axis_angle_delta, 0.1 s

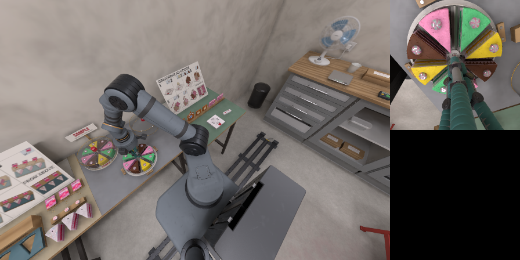R 494 123 67, 0 1 -100, 94 33 1, 5. Base. Camera -7 117 799, 43 -42 -80, -70 -72 0

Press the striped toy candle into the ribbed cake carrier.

position: 0.0 0.0 -0.6; rotation: -0.76 -0.64 0.09 0.1; gripper: 0.0
